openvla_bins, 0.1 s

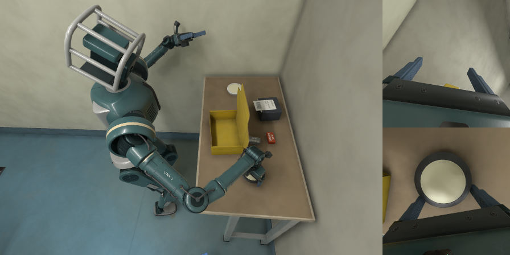R 281 231 995, 12 58 81, 63 58 -51, 110. L 32 -495 1085, 79 4 -62, -57 42 -71, 110. Base. Camera 965, -7 -60 -79

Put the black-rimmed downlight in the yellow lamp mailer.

128 129 128 128 128 128 236 128 128 128 128 128 128 255 128 128 128
